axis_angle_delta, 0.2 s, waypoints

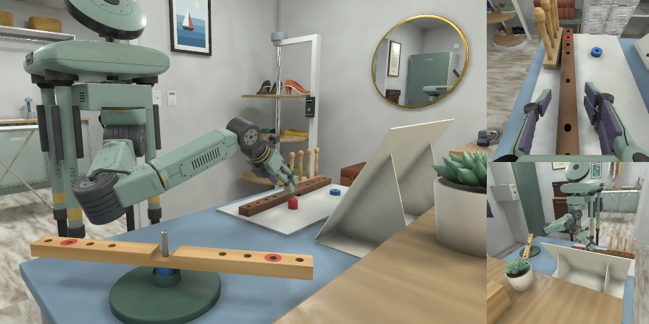R 597 332 69, -10 74 -67, 99 13 0, 57. Base. Camera 1254 -393 315, -74 64 -19, 65 76 0

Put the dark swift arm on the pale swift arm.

position: -0.2 1.3 -3.0; rotation: 0.76 -0.18 -0.62 0.1; gripper: 4.5
